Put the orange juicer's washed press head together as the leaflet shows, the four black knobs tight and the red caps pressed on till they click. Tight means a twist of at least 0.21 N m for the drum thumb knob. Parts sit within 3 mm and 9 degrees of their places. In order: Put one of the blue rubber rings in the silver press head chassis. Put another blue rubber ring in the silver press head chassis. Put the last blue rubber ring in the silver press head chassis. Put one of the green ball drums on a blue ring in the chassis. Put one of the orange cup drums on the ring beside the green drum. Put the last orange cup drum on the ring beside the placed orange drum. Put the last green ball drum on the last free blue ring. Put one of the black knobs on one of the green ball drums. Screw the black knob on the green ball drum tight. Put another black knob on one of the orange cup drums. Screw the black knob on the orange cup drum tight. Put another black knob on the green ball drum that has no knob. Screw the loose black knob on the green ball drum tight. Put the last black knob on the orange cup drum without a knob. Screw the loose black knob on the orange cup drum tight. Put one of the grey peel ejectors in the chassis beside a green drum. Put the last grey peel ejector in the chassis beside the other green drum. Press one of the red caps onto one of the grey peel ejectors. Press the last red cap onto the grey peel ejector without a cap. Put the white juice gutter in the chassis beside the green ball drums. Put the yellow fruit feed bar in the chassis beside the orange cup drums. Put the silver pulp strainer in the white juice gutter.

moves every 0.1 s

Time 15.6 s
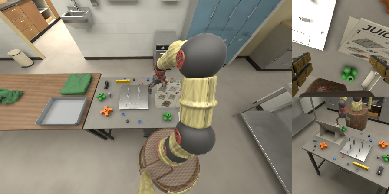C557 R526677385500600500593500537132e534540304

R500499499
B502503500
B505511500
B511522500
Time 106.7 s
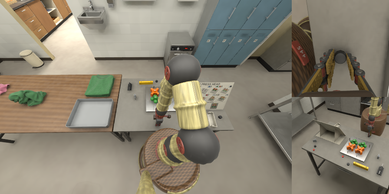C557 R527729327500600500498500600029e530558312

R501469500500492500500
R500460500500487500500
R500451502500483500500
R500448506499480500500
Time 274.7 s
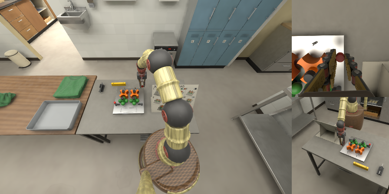C557 R490704418500600501600499505020e515569338

R491498444
R498498443
R503499443
R506500444
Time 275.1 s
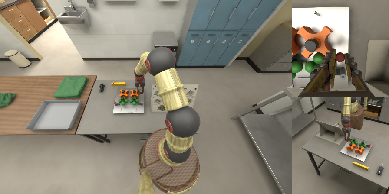C557 R488704396500600501600500505020e515560326

R507502448
R506504455
R505507468
R503508481
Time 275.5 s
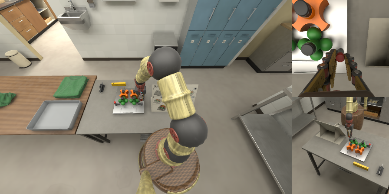C557 R489706378500600501600500505020e515555317

R502505492
hold
hold
hold
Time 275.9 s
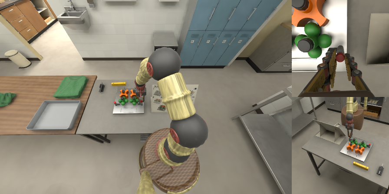C557 R490708376500600500600500505020e515555317

hold
hold
R503499501
hold
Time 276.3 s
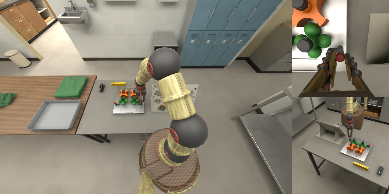C557 R490708376500600500600500505020e515555317

hold
hold
R501502499
R500506500
R501508500
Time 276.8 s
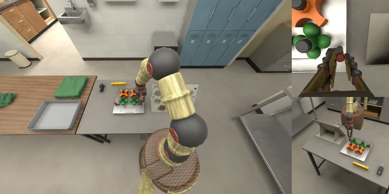C557 R490709377500600500600500505020e515556318

R501506500
R501505500
R501504499
R501504499
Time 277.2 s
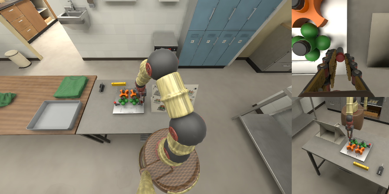C557 R490712377500600500600500505020e514558320

R502504499
R502506499
R502507499
R502507499
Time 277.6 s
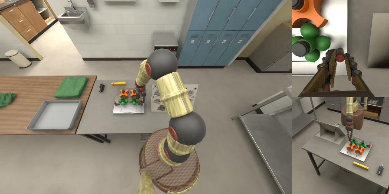C557 R490713377500600501600500505020e514558321

hold
hold
hold
hold
R502502498
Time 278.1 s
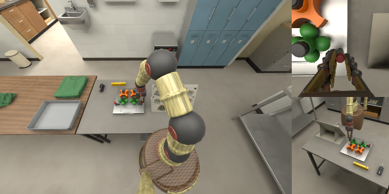C557 R490713378500600500600500505020e514559321

R502500498
R502498498
R502496498
hold
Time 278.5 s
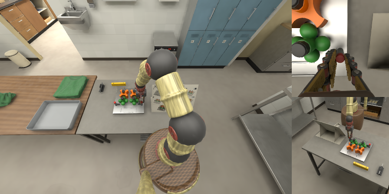C557 R490713377500600500600500505020e514558320

hold
R502497498
R502498498500500500514
R502498498500500500511
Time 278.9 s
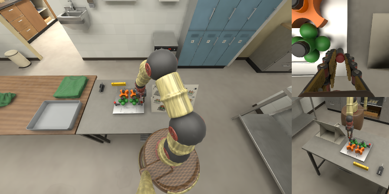C557 R490713377500600501600500505020e514558320

hold
R502498499499500501500
hold
hold
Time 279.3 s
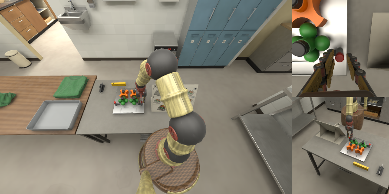C557 R490713377500600500600500505031e514558320

hold
hold
hold
R501490499
R502481498500500500493
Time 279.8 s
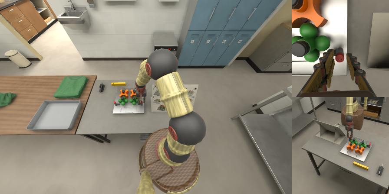C557 R490712376500600500600500505031e515558320

R508474495500501500500
R518473489500502500500
R532479480500502500500
R543486474500502500500
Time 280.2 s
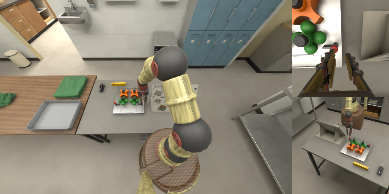C557 R496703373499600501600501503024e520551311

R550494469499503500500
R552497469499503499500
R553499469499503499500
R553500470500502499500
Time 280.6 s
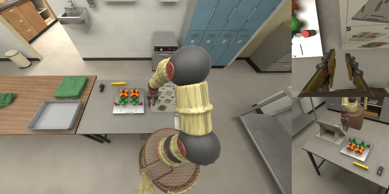C557 R516701361499600500600501499024e530546303

R553500470500503499500
R553499470
R554499471500503499500
R554499472499503499500
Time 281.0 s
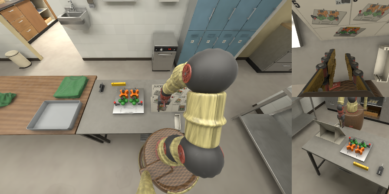C557 R534701350499600501600501497024e538543294

R555499473499503498500
R555499474499503498500
R555500474
R555501474500502498500
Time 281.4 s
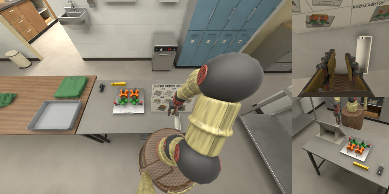C557 R556701340498600500600502492024e545542288

R554505476500503498500
R551511477499503498500
R540523482499503498500
R529531487
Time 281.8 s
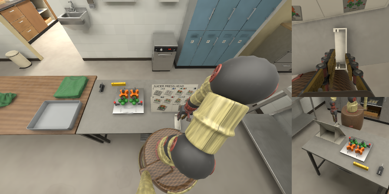C557 R576705331498600501599502489024e554544290

R515530492499502498500
R507521496
R501511498
hold
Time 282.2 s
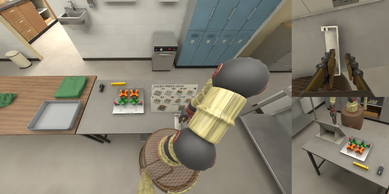C557 R582716328499600500599501487024e560550296

R500499499
hold
hold
hold
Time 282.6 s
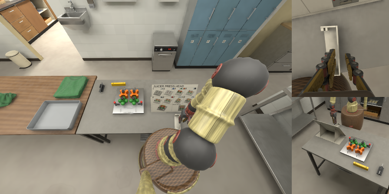C557 R582716328500600500599500487024e560550297

hold
R498499499
hold
hold
hold
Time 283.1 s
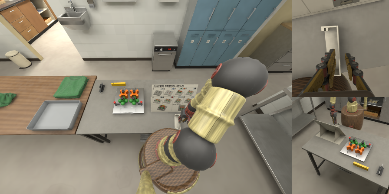C557 R582716328500600500599500487024e560550297

R498506500
R496514501
R496521501
R498521500500499500476
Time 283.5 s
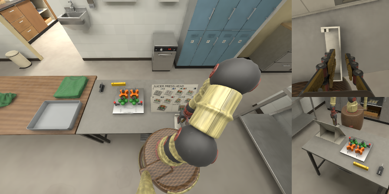C557 R581722329500600500599500487024e563553302

R499519499
R500515498
R500508498
hold
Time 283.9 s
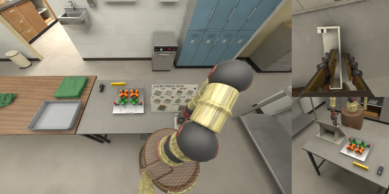C557 R580729328500600500599500487019e566559306

hold
R499498499
hold
hold
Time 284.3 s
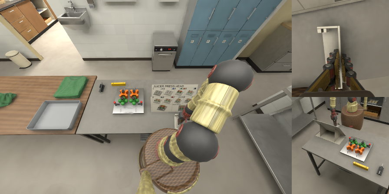C557 R580729329500600500599500488004e566559307

hold
R500490499500501500500
R499479499500503500500
R496464500500507500500
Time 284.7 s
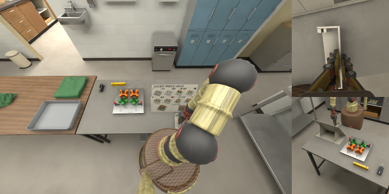C557 R580724328500600500599500485003e564556304

R491455501500512500500
R478454503500515500500
R464461506500516501500
R451475509500516501500
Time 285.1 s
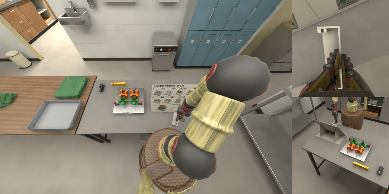C557 R570707331501600500594499465003e552545291

R444488511500516501500
R441496510500517502500
R441498511500517502500
R440499510500517503500
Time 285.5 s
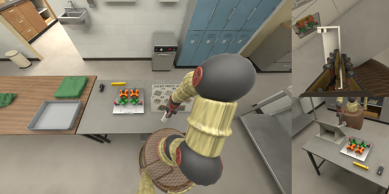C557 R550705335502600500584498446003e542542289

R440499510500517502500
R440499511501517502500
R440499511501517502500
R440499511500517503500
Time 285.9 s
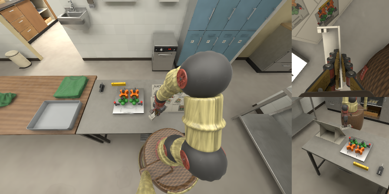C557 R523705340502600500567498426003e533543293

R440499511500517503500
R441499511500517502500
R441499511500517502500
R440499511500517502500
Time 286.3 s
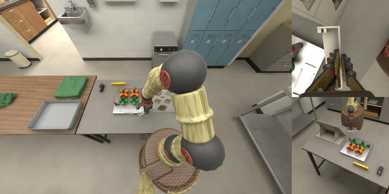C557 R500705345502600500548499412003e523545297

R440499511500517502500
R441499511500517502500
R441499511500517502500
R442502511500516502500
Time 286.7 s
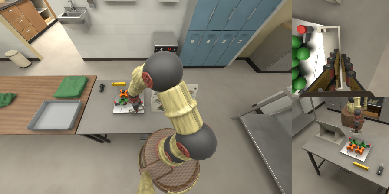C557 R479705349501600500529499404003e512549302

R445507511500516501500
R454517509500515501500
R465526507501514501500
R481527503501511502500
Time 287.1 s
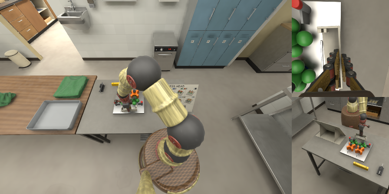C557 R459713353502600500507500400003e500556308

R492521501501507502500
R499510499
R501503499
hold
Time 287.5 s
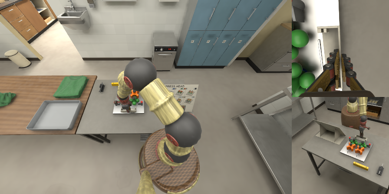C557 R458718353500600500503500400003e496560311

hold
hold
hold
R502498500
R503498500
